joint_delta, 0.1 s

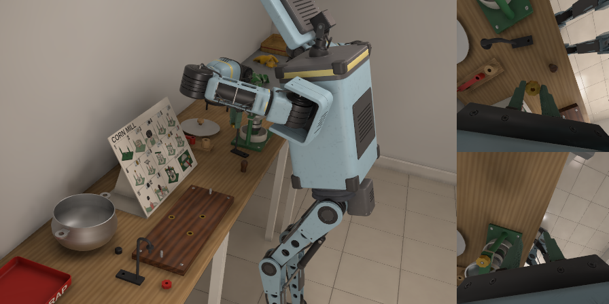R joints 99 92 -81 137 90 -90 94, 299 -392 180, 0 0 -100, -76 -65 0, 42. L joints 119 27 -100 126 -85 80 156, 334 72 183, -1 0 -100, -85 52 1, 29. Torso joints 469. Base. Camera -445 1727 1020, 38 -80 -47, -87 -48 10

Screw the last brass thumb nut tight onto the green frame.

L510422530436533516494471
